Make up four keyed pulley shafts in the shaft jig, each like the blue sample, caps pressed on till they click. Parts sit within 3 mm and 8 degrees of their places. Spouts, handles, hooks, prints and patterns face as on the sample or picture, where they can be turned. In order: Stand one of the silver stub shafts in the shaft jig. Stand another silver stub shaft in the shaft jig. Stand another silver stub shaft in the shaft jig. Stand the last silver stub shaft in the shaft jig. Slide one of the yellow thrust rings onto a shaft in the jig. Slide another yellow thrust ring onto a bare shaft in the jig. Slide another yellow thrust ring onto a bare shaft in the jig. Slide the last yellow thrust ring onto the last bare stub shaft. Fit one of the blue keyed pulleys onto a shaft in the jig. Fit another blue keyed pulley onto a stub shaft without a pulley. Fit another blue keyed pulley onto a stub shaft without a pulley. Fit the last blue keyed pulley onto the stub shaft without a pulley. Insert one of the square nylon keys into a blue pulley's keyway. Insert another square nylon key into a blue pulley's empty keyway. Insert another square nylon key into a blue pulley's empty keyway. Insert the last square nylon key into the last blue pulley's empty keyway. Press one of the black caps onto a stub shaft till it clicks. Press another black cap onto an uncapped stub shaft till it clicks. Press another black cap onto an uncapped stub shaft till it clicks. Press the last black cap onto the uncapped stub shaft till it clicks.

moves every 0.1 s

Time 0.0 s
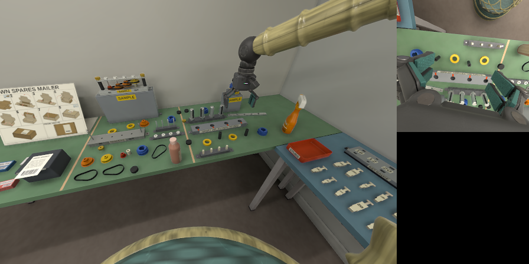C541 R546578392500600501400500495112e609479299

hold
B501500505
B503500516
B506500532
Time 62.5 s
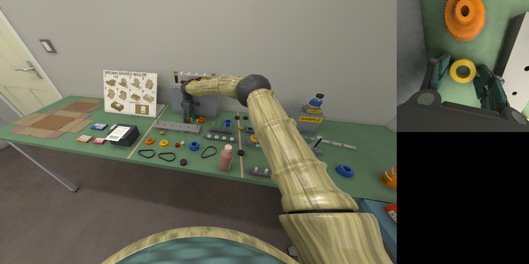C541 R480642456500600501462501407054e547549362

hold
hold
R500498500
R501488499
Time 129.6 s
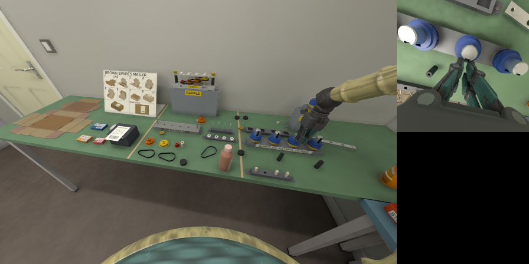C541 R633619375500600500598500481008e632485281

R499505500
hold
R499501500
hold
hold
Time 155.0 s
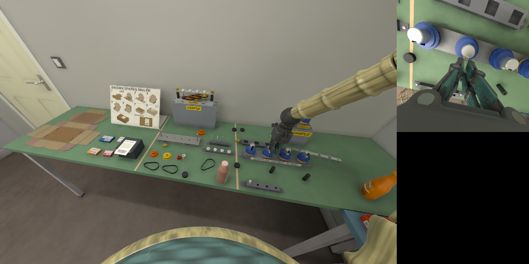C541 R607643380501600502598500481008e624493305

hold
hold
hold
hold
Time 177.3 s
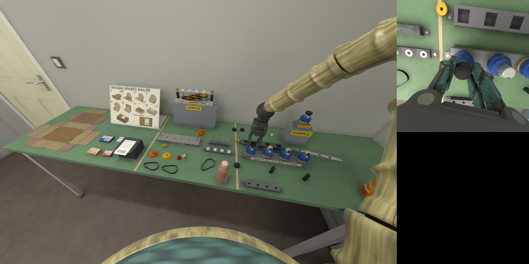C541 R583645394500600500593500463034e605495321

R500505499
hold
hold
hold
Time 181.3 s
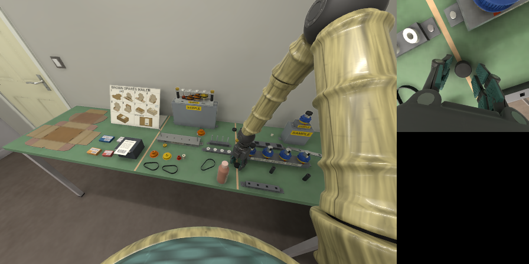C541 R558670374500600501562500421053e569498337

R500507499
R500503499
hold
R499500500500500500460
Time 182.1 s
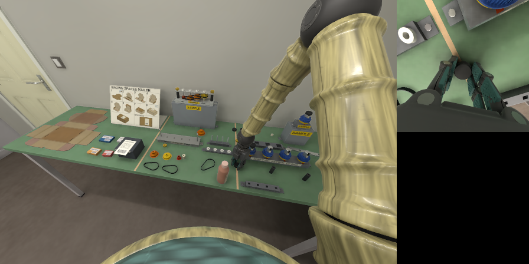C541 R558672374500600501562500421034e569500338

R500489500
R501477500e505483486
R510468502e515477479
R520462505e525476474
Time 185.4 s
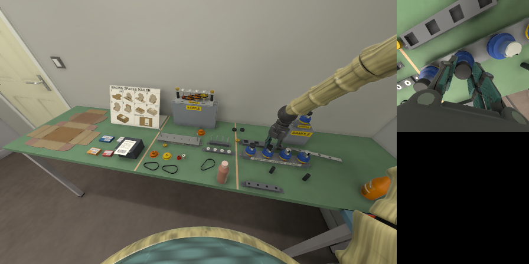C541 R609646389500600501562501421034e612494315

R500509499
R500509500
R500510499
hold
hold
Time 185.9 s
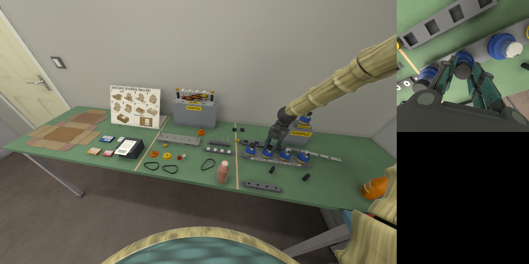C541 R609647390500600501562501421034e612495316

R500506499
R500501499500500500520
hold
hold
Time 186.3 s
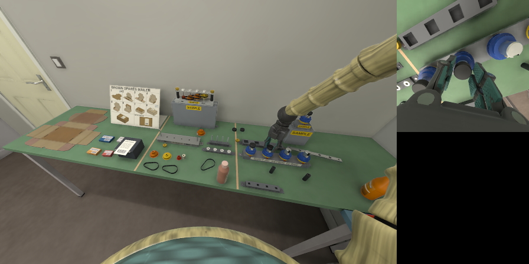C541 R609647389500600501562501421040e612494315

R499499500
R499496500
R499489500
R499482502
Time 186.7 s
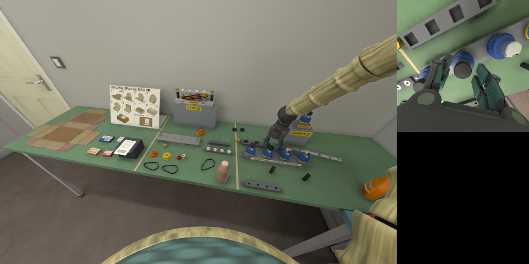C541 R609646389500600501562501421054e612493314

R495483510500502500500
R489488521500503500500e489500508
R483496534499504500500e482507520
R479501544500506500500
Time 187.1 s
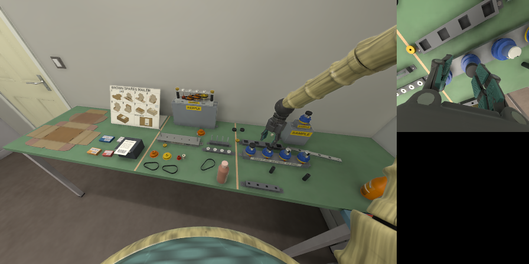C541 R606640396500600501559501419054e608493318

R476504548500507500500
R476505548500507500500
R476507548501507500500
R476508548501506500500
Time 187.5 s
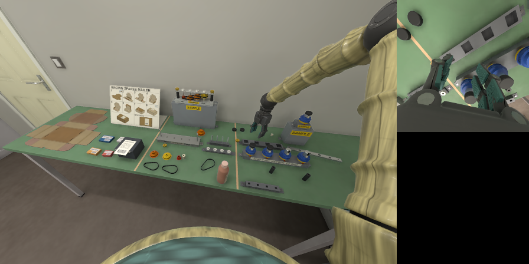C541 R595642419500600500549500413054e598503331

R476508548501506500500
R477509548501507500500
R477510548501507500500
R477512548501506500500
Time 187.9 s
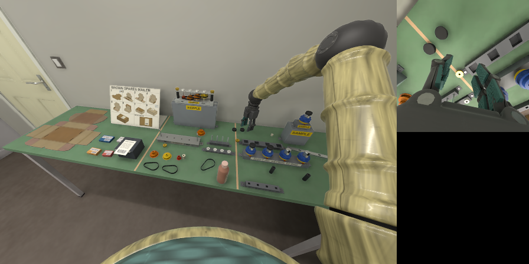C541 R586646438500600500541500409054e587516344

R479519545501506500500
R480526542501506500500
R483531536501505500500
R486532528501504500500
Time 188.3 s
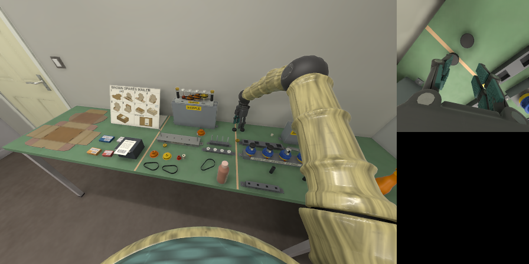C541 R576656458500600500533500405054e578536356

R492527517
R497518507
R500508502
hold
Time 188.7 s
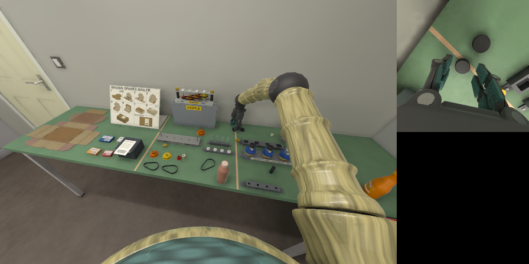C541 R573665463500600500531500405054e575547359

hold
hold
hold
hold
R501500499
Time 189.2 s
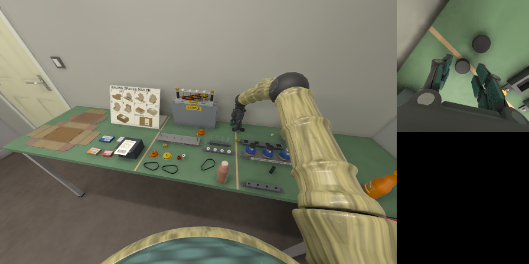C541 R573665463500600501531501405054e575546359

hold
R500499499
hold
hold
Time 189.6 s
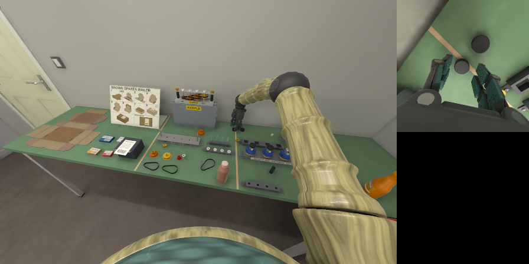C541 R574665463500600501531501405054e575546359

R499507500
R498513501
R499514500
R499510500501500500500
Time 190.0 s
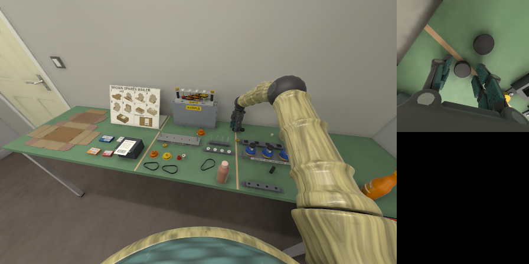C541 R573670463500600501531501405054e575549360

R500506500
hold
R499501500
R499500500500500500460
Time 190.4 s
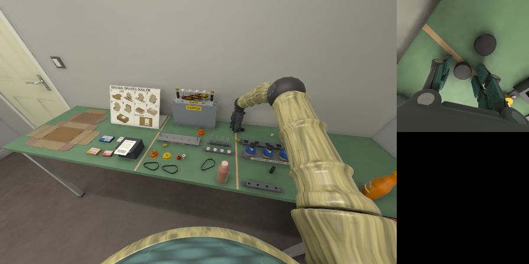C541 R573671463500600501531501405054e575550360

R500500499500500500460
R500499499500500500460
R500499499500500500466
R499498500
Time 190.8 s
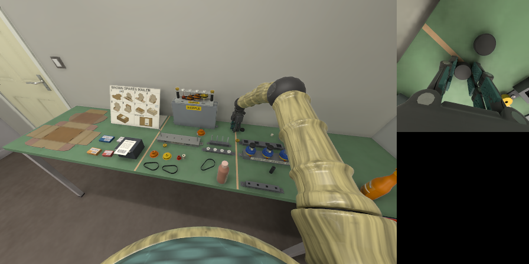C541 R573671463500600501531501405034e575550360

R500489499
R503478496
R510467487
R517462477e512455484
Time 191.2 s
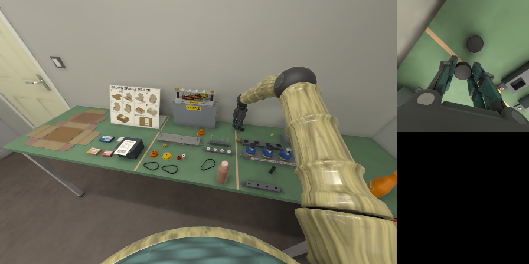C541 R576661459500600502531502405034e577542358

R523462469e517451480
R526466465
R530474462
R532482459
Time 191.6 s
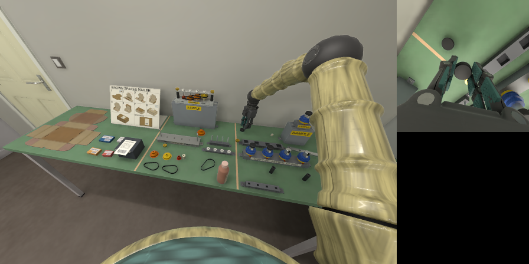C541 R587649446500600502531502405034e586521348

R534488456
R534491455
R534493455
R534494455
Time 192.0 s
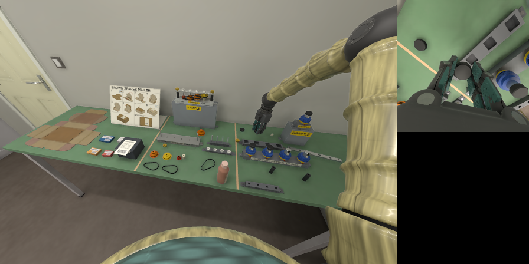C541 R603645424500600502531502405034e598508335

R534493456
R534493456
R535493456
R535493455e520482471
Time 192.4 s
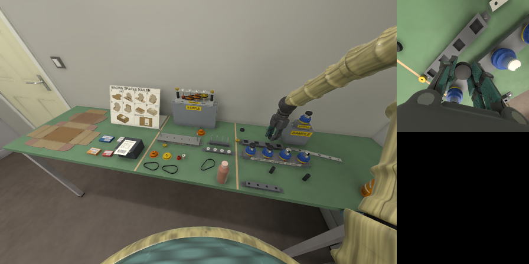C541 R618642405499600502531502405034e610499322

R534493456e519484471
R532494457
R529496461
R524498468
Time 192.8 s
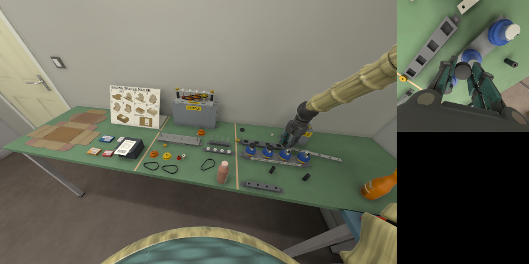C541 R632640388500600502531502405034e619493309

R515504481
R506508492
R501506498
R500502500
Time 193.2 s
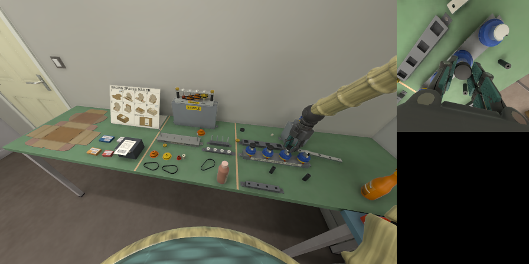C541 R635642384500600501531501405034e622493306

hold
hold
hold
hold
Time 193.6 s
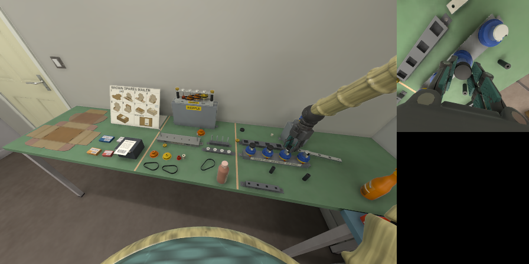C541 R635642384500600501531501405034e622493306

R498499501
hold
hold
hold
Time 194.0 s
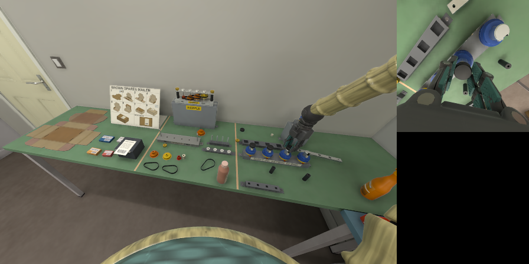C541 R635642384500600501531501405034e621493307

R499501500
R499503501
R499504501
R500505501
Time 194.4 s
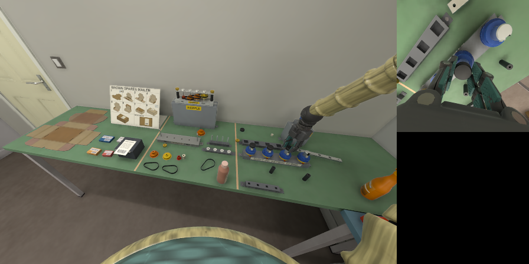C541 R634644385500600501531501405034e621494307

R500505500
R499505499
R499506499
R499505500
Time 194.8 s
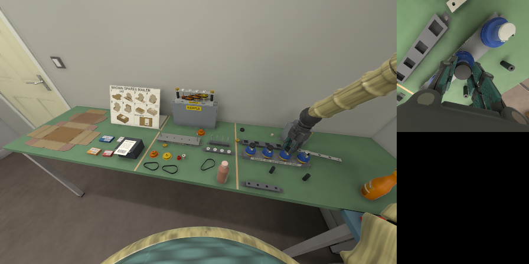C541 R635646384500600501531501405034e622495309

hold
hold
hold
R499504500
